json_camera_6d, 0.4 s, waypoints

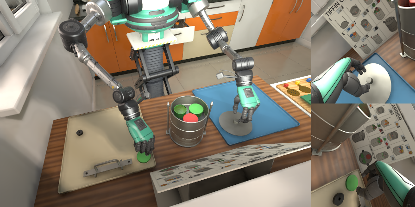R -49 175 628, -14 85 51, 74 43 -52, 19, tips 15 23 124, 15 71 125, 6 44 74, -10 40 66, -21 39 60. L 365 53 723, 5 72 70, -18 -68 71, 35, tips 15 -22 124, 23 -72 125, 7 -72 126, -10 -40 66, -21 -39 59. Base. Camera 624, -5 -71 -70
{"right": {"position": [-0.049, 0.175, 0.628], "rotation": [0.659, -0.307, 0.687, 0.739, 0.431, -0.517], "gripper": 0.019, "thumb": [0.015, 0.023, 0.124], "index": [0.015, 0.071, 0.125], "middle": [0.006, 0.044, 0.074], "ring": [-0.010, 0.040, 0.066], "little": [-0.021, 0.039, 0.060]}, "left": {"position": [0.365, 0.053, 0.723], "rotation": [-0.983, 0.156, -0.095, -0.177, -0.680, 0.711], "gripper": 0.035, "thumb": [0.015, -0.022, 0.124], "index": [0.023, -0.072, 0.125], "middle": [0.007, -0.072, 0.126], "ring": [-0.010, -0.040, 0.066], "little": [-0.021, -0.039, 0.059]}, "base": [0.000, 0.000, 0.000]}

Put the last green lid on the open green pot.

{"right": {"position": [-0.046, 0.207, 0.658], "rotation": [0.659, -0.307, 0.687, 0.739, 0.431, -0.517], "gripper": 0.045, "thumb": [0.015, 0.006, 0.124], "index": [0.015, 0.088, 0.125], "middle": [0.006, 0.044, 0.074], "ring": [-0.010, 0.040, 0.066], "little": [-0.021, 0.039, 0.060]}, "left": {"position": [0.365, 0.053, 0.723], "rotation": [-0.983, 0.156, -0.095, -0.177, -0.680, 0.711], "gripper": 0.035, "thumb": [0.015, -0.022, 0.124], "index": [0.023, -0.072, 0.125], "middle": [0.007, -0.072, 0.125], "ring": [-0.010, -0.040, 0.066], "little": [-0.021, -0.039, 0.059]}, "base": [0.000, 0.000, 0.000]}
